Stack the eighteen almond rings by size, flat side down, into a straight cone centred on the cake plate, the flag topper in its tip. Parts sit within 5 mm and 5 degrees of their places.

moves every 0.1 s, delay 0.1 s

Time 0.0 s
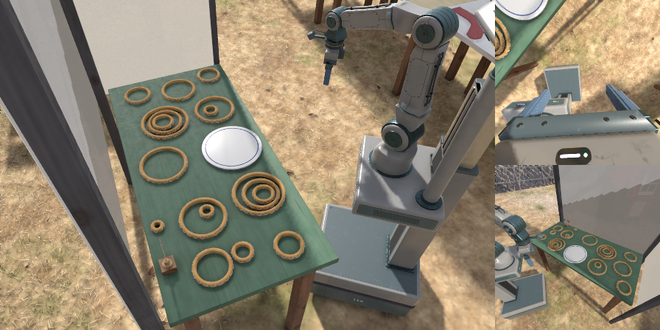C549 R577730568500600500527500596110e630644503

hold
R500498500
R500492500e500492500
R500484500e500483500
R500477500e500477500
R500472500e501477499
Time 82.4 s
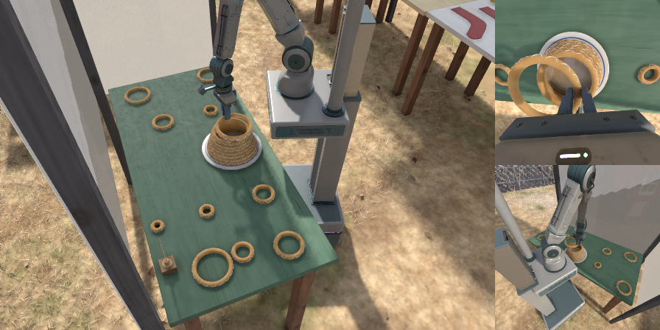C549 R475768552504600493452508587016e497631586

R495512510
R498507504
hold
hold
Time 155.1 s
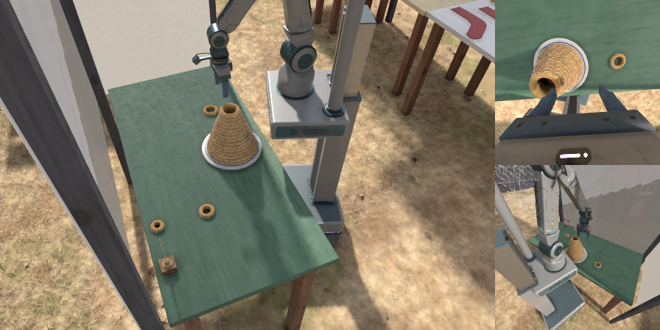C549 R471742565501600500463501593082e528618574

R479520546
R481527543500500501500e461511501
R482533540
R485539536
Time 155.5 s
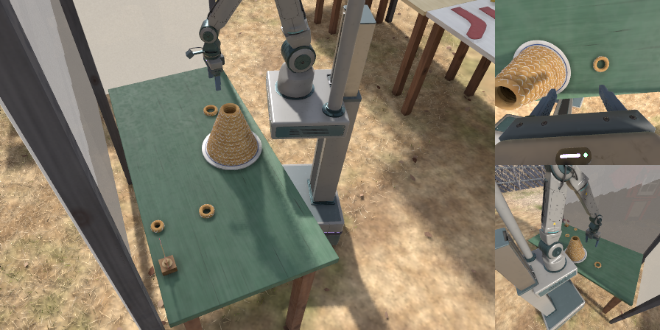C549 R463750583501600499463501593082e512623575

R486542532
R488545527
R489547523
R491550520500500501500
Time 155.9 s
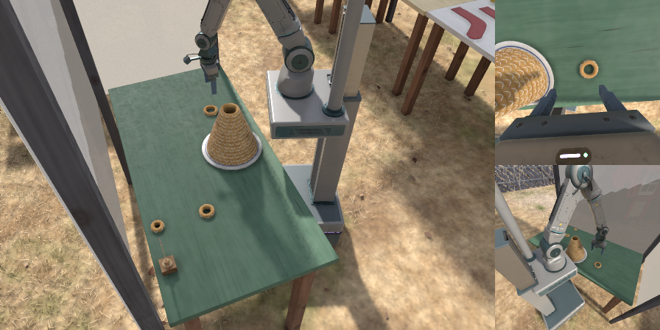C549 R457768596501600500463501593082e493633582

R493551517
R495548512
R496543507
R498535504
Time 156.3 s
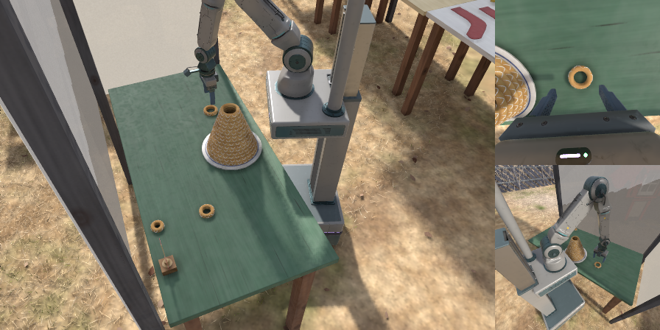C549 R454788602501600499463501593082e478647592

R499526503500501501500
R500515502
R500507500
hold
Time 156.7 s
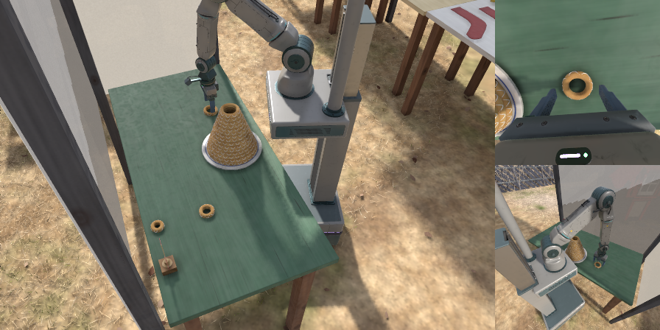C549 R454798603500600499464500593082e473653595

hold
R500500500
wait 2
R500505500501499500500
R500510501
R500513500
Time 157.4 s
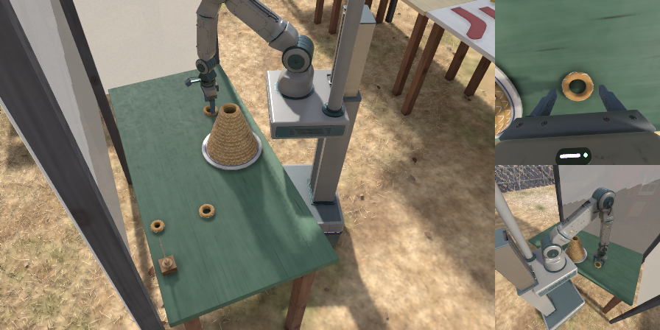C549 R454799603500600500463500593082e472655595

R500513501
R500510500
R500507500
R500503500
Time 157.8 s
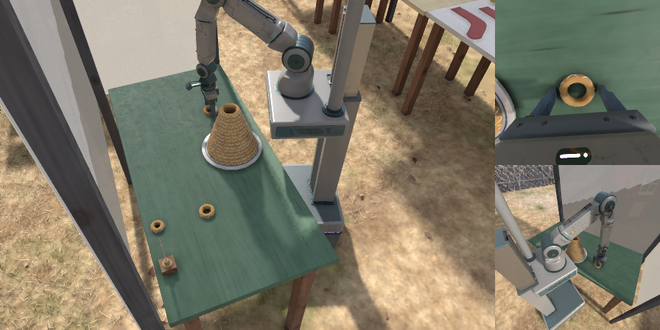C549 R454804603500600500463500593082e469659597

hold
hold
R500500500500500500497
hold
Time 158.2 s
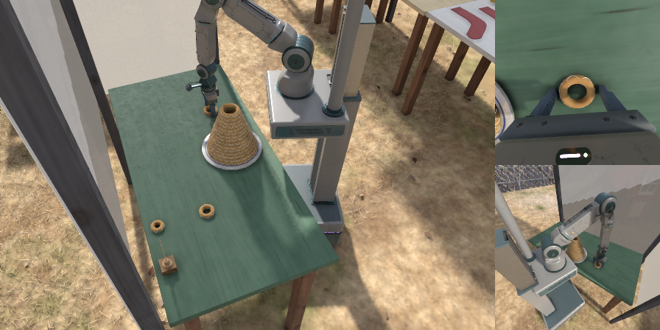C549 R454804603500600500463500593081e469659597

R500500500500500500497
hold
R501500500500500500497
hold
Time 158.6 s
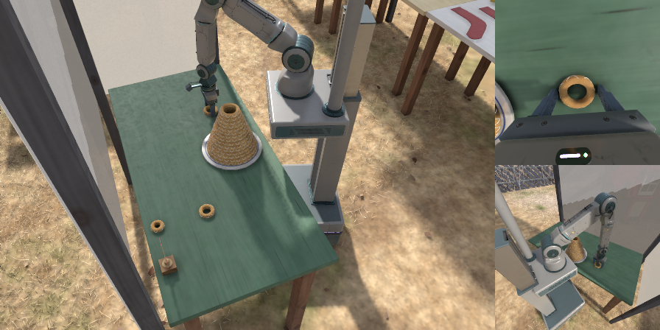C549 R454804603500600500463500593075e469659597

R500500500500500500497
hold
R500500500500500500497
hold
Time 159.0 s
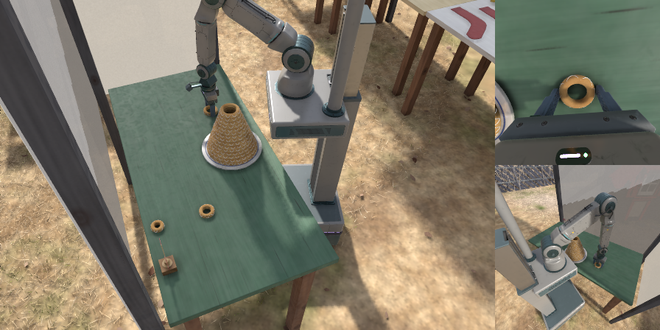C549 R454804603500600500463500593069e469659597

R500500500500500500497
hold
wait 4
R500489500
R500477499
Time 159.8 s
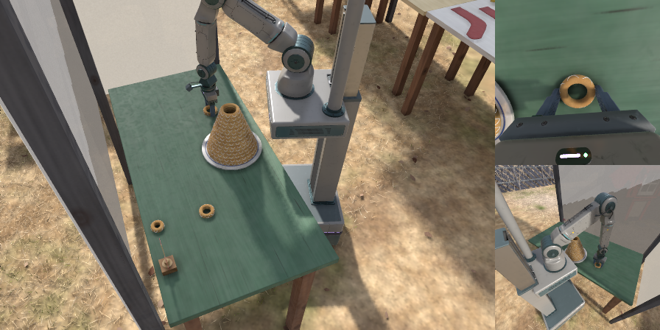C549 R454804603500600500463500593067e470658596

R501464498
R502457496
R504451491
R507449485
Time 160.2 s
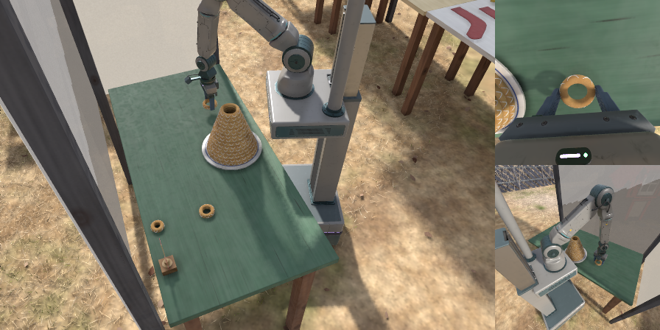C549 R454789602499600500463499593067e480644590

R509450480
R511452476500500499500
R512454472
R514456469
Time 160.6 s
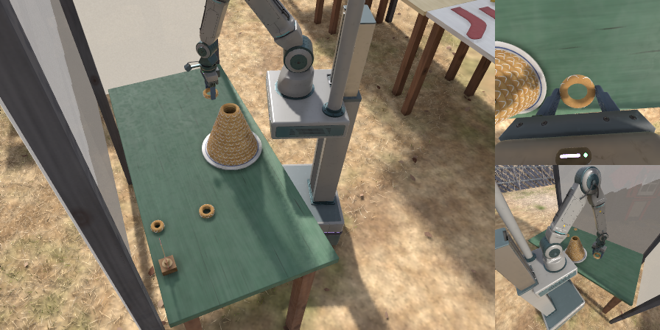C549 R458769594500600500463500593067e497630579

R516459466
R516462464
R517465462
R518467460
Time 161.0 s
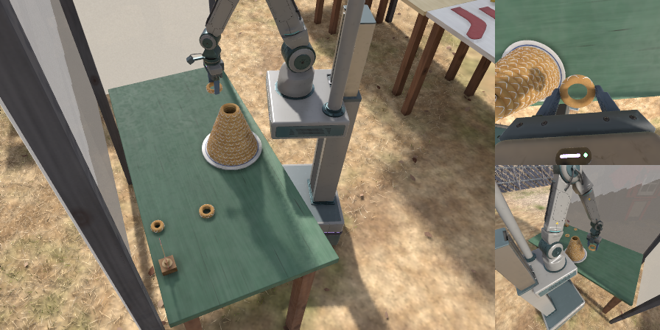C549 R464753579500600501463499593067e517621573

R519470457
R520474455
R521479453
R521485453
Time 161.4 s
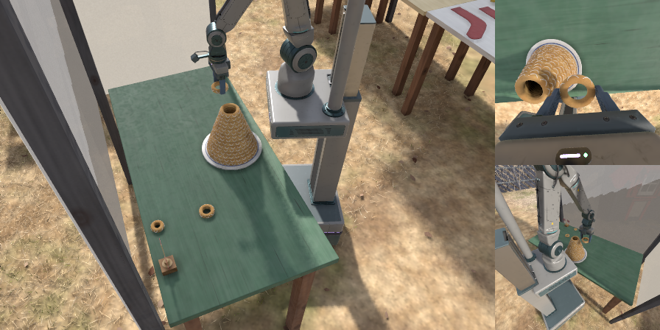C549 R472741562500600501463499593067e532617573

R520496455
R517506460499500499500
R512514472
R507517484
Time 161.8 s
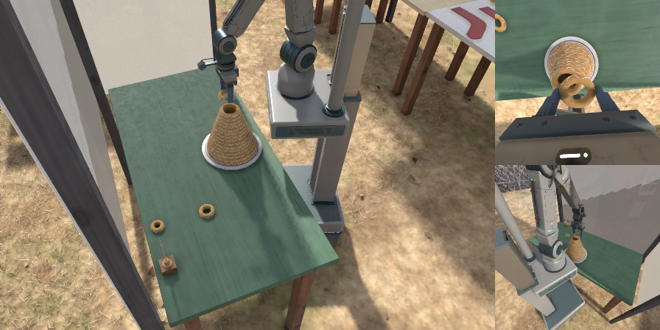C549 R480740545500600501463499593067e533618571

R503514494
R501508498
hold
hold
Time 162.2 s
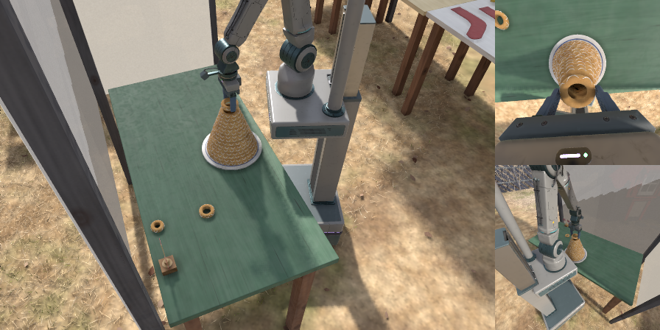C549 R481745542501600500463500593067e530618568

hold
R500506500
R500512500
R499513500
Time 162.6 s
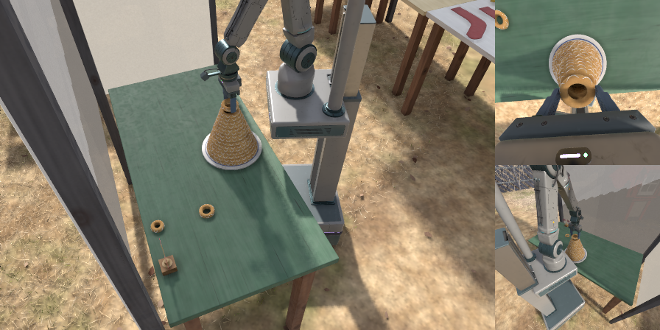C549 R481747542501600500463500593067e528619567

R499508500
hold
R501501500501500500511
hold
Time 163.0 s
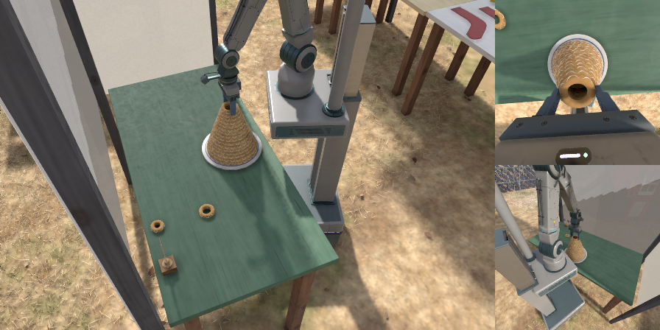C549 R481749542501600501463500593072e526619566

hold
hold
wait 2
R499489499
R499479496
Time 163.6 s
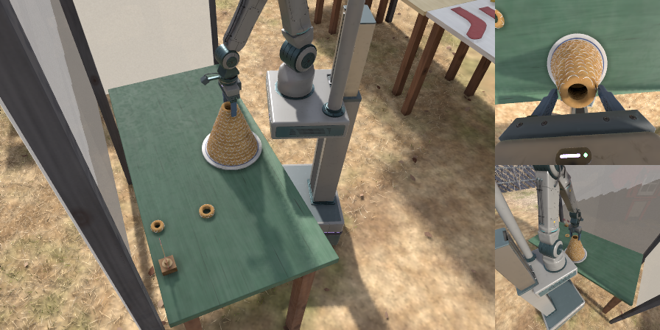C549 R481748542501600501463499593078e527619566

R496474484
R492477470499499500495
R488486456
R487495449
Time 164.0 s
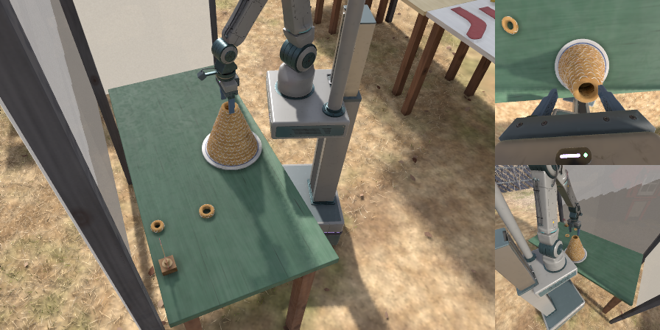C549 R478739531500600500463500593073e529619566

R487504447e479511467
R486510447
R487516448
R487520449
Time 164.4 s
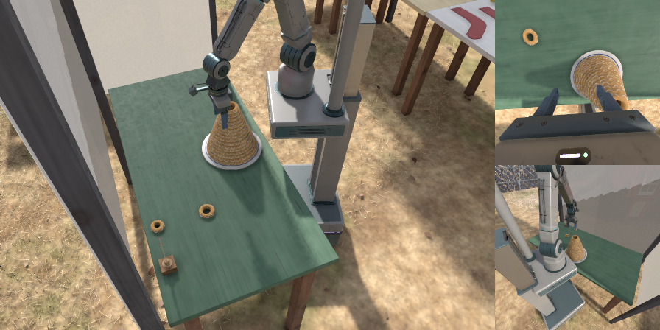C549 R472743510501600501462499593073e520624552

R487523451
R487525452
R488528453
R488531455
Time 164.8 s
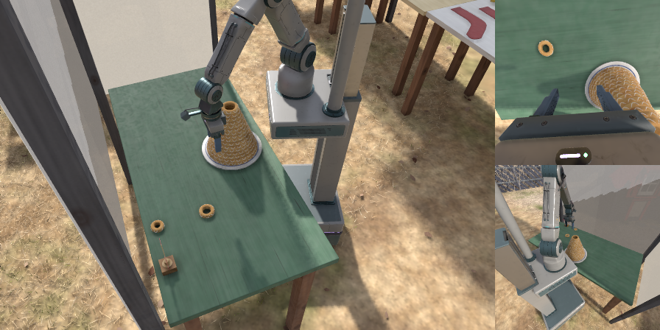C549 R467753490501600501463499593073e511634536

R489534457
R489536460
R490539462
R490542465
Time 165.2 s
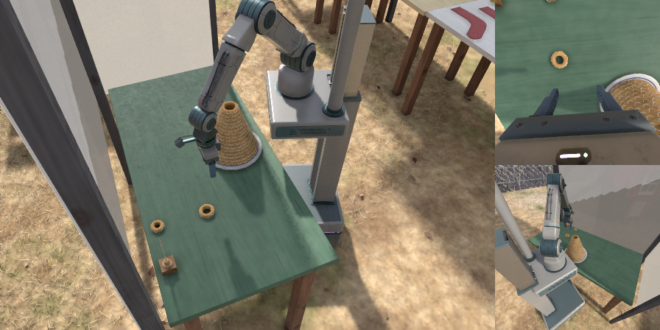C549 R463767473501600501462499593073e503648522

R491545469
R492547474498501501500
R494546479
R495543485
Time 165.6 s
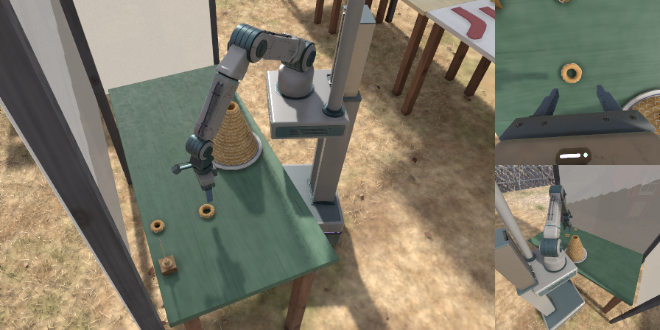C549 R460786462500600500463500593073e498665511

R497535491
R498526495
R499515498
R499507500
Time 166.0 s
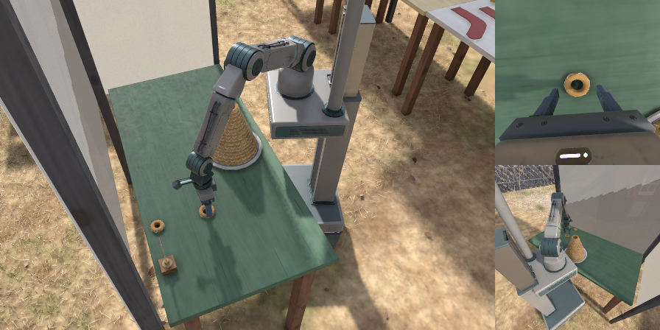C549 R459797459500600500463500593073e496674507

R500502500
hold
hold
hold
R500505501501500500500
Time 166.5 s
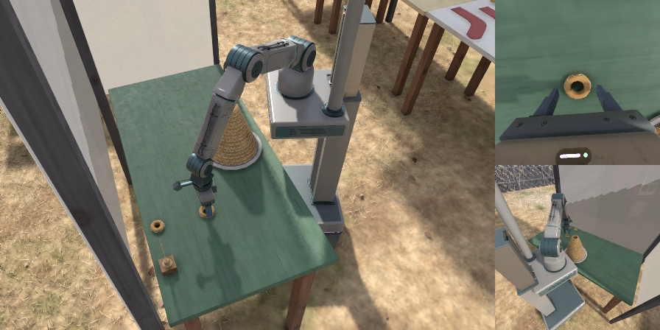C549 R459798459500600499463501593073e496675507

R500510501
R500514500
R500513500
R500510500
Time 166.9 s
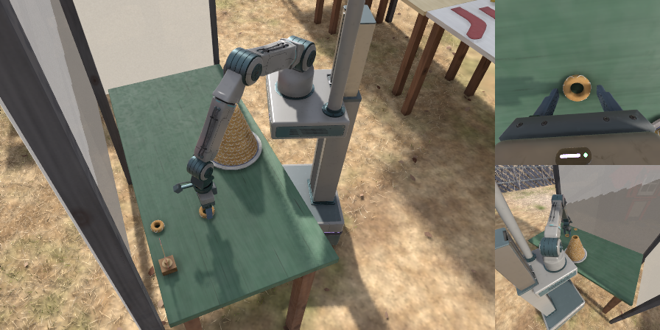C549 R459802459500600500463500593073e495678506

R500507500
R500503500
hold
R500500500500500500497
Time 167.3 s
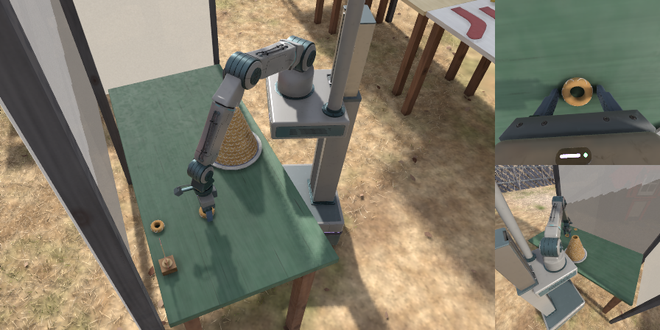C549 R459805459500600500463500593073e495680505

R500500500
R500500500500500500497
hold
R500500501500500500497
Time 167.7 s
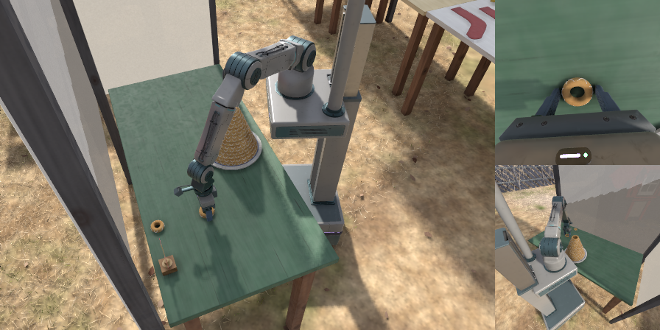C549 R459805459500600500463500593069e495680505

hold
R500500500500500500497
R500499500
R500499500500500500497
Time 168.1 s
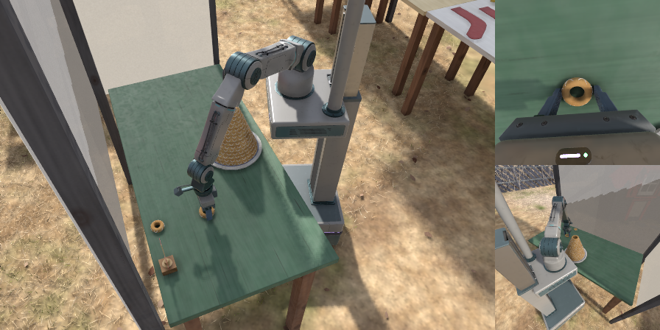C549 R459805459500600500463500593063e495680505

hold
R500500500500500500497
hold
R500500500500500500497
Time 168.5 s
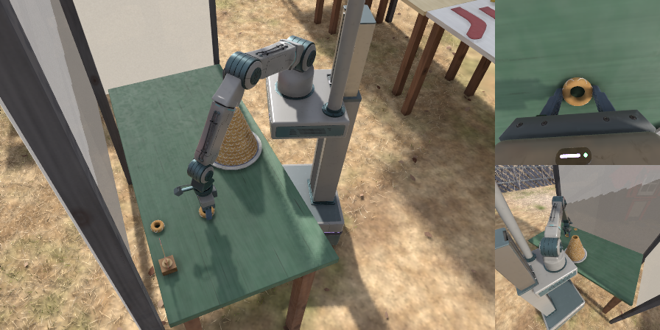C549 R459805459500600500463500593057e495680505

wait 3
R500489501
R501477501
R501464505
R503458511
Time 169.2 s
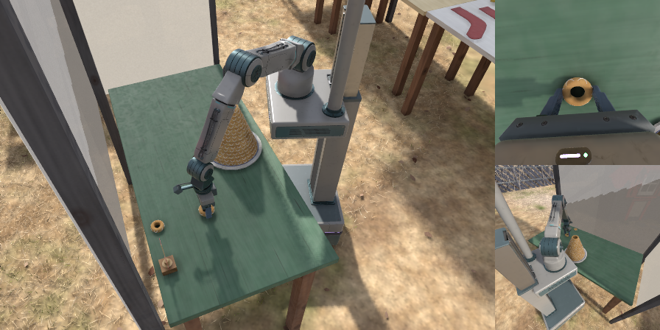C549 R459799459500600500463500593057e496674507

R504453518
R506451523
R507452528
R508454531
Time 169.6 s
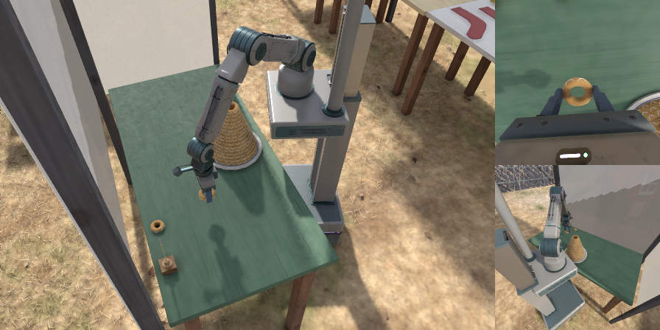C549 R461780467500600500463500593057e500656516

R509457535
R510460538
R510462540
R511464542
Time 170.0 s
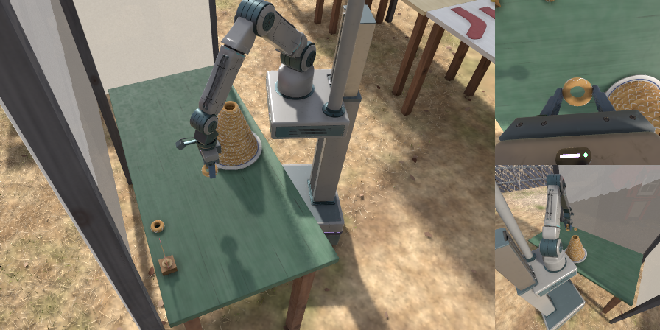C549 R465763481500600500463500593057e507640530

R511467544
R512469545
R512471547
R512473548500499499500
